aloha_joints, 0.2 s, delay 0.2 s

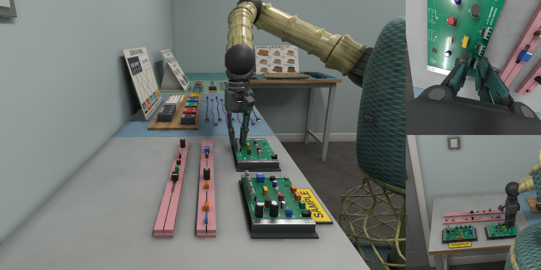R joints 121 32 61 122 108 68 -7, 584 -35 42, 0 0 -100, 100 -6 0, 20. Torso joints 451. Camera 730 772 327, -5 -95 -32, -100 5 -1
[2.120, 0.562, 1.071, 2.131, 1.886, 1.186, -0.115, 0.17, 0.451]

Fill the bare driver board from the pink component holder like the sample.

[2.118, 0.562, 1.070, 2.132, 1.884, 1.185, -0.115, 0.23, 0.451]
